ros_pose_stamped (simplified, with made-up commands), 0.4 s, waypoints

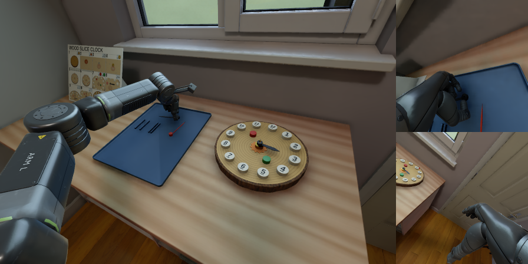R 300 -379 362, 1 0 -100, 100 0 1, 96, tips 15 -12 123, 21 106 124, 4 106 125, -13 107 122, -28 104 102. L 680 470 14, -1 0 -100, -87 -50 1, 12, tips 18 -28 106, 17 -66 107, 7 -43 74, -10 -40 66, -22 -39 59. Base. Head 29 30. Camera 173 43 467, 64 41 -65, 47 -88 -10
right_pose: {position: {x: 0.2997, y: -0.3786, z: 0.3618}, orientation: {x: 0.708, y: 0.707, z: 0.003, w: 0.001}}
right_gripper: {position: 0.0960}
right_thumb: {thumb_x: 0.0149, thumb_y: -0.0121, thumb_z: 0.1231}
right_index: {index_x: 0.0211, index_y: 0.1057, index_z: 0.1242}
right_middle: {middle_x: 0.0039, middle_y: 0.1063, middle_z: 0.1253}
right_ring: {ring_x: -0.0125, ring_y: 0.1067, ring_z: 0.1216}
right_little: {little_x: -0.0282, little_y: 0.1044, little_z: 0.1022}
left_pose: {position: {x: 0.6801, y: 0.4701, z: 0.0144}, orientation: {x: 0.866, y: -0.499, z: -0.003, w: 0.002}}
left_gripper: {position: 0.0121}
left_thumb: {thumb_x: 0.0176, thumb_y: -0.0276, thumb_z: 0.1064}
left_index: {index_x: 0.0173, index_y: -0.0665, index_z: 0.1075}
left_middle: {middle_x: 0.0066, middle_y: -0.0430, middle_z: 0.0740}
left_ring: {ring_x: -0.0101, ring_y: -0.0399, ring_z: 0.0659}
left_little: {little_x: -0.0215, little_y: -0.0394, little_z: 0.0591}
base: {forward: 0.0000, left: 0.0000, turn_left: 0.000}
head: {pan: 0.501, tilt: 0.531}

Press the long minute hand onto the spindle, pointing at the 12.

right_pose: {position: {x: 0.2998, y: -0.3783, z: 0.3618}, orientation: {x: 0.708, y: 0.707, z: 0.003, w: 0.001}}
left_pose: {position: {x: 0.6801, y: 0.4710, z: 0.0013}, orientation: {x: 0.866, y: -0.499, z: -0.003, w: 0.002}}
left_gripper: {position: 0.0062}
left_thumb: {thumb_x: 0.0176, thumb_y: -0.0327, thumb_z: 0.1064}
left_index: {index_x: 0.0183, index_y: -0.0615, index_z: 0.1075}
left_middle: {middle_x: 0.0066, middle_y: -0.0431, middle_z: 0.0741}
left_ring: {ring_x: -0.0102, ring_y: -0.0399, ring_z: 0.0657}
left_little: {little_x: -0.0212, little_y: -0.0394, little_z: 0.0588}
head: {pan: 0.499, tilt: 0.531}
